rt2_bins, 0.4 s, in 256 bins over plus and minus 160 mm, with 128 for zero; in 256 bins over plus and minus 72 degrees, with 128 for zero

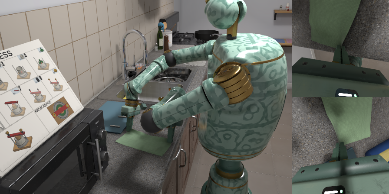R 495 -81 20, 8 26 -96, 31 91 27, 2. L 276 -6 20, 10 26 -96, -29 -91 -28, 2. Base. Camera 128 1126 726, 20 -90 -39, -98 -21 -4

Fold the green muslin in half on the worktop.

0 126 124 128 128 128 128 215 126 123 128 128 128 128 216 128 128 128
